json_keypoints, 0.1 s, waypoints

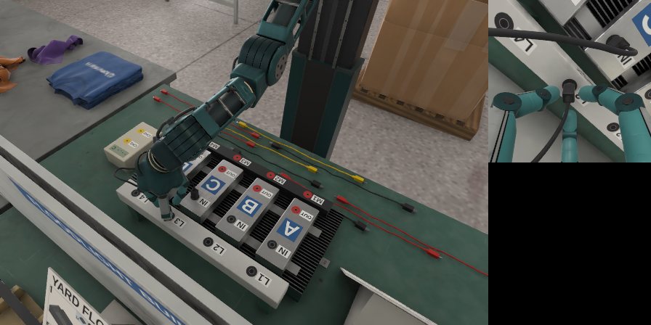R 651 -46 173, 3 -1 -100, -29 96 -2, 28, tips 0 -23 152, 19 11 152, -19 11 152. Base. Camera 890 317 769, -56 -37 -74, -57 82 3
{"arm": {"points": [647.5, -44.9, 292.6, 657.9, -69.4, 173.1, 643.9, -23.0, 172.2], "thumb": [0.0, -22.7, 152.5], "index": [19.3, 11.1, 152.4], "middle": [-19.5, 11.2, 152.1]}, "base": [0.0, 0.0, 0.000]}

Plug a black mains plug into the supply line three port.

{"arm": {"points": [651.4, -47.6, 293.4, 658.9, -68.0, 173.4, 644.4, -27.2, 173.4], "thumb": [0.0, -18.8, 152.5], "index": [16.3, 9.7, 152.4], "middle": [-16.5, 9.8, 152.1]}, "base": [0.0, 0.0, -0.001]}
